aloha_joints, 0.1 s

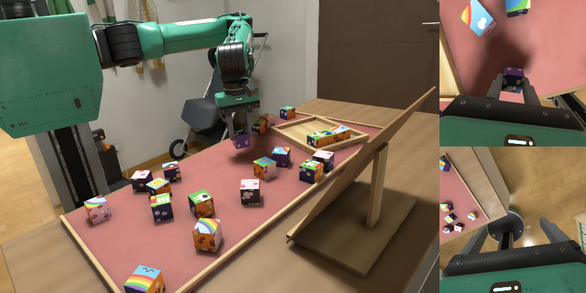R joints 115 45 -89 107 -67 102 -115, 515 -199 330, 0 0 -100, 0 -100 0, 110. L joints 102 90 -110 126 85 -84 21, 403 451 73, 0 1 -100, -27 -96 -1, 39. Torso joints 589. Base. Camera 1077 72 385, -83 38 -41, 46 88 -11
[1.783, 1.565, -1.922, 2.198, 1.476, -1.464, 0.370, 0.36, 2.006, 0.780, -1.555, 1.864, -1.176, 1.784, -2.012, 1.00, 0.589, 0.000, 0.000, 0.000]

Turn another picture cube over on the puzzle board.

[1.812, 1.596, -1.872, 2.223, 1.495, -1.486, 0.370, 0.32, 2.006, 0.780, -1.555, 1.865, -1.176, 1.784, -2.011, 1.00, 0.588, 0.000, 0.000, 0.000]
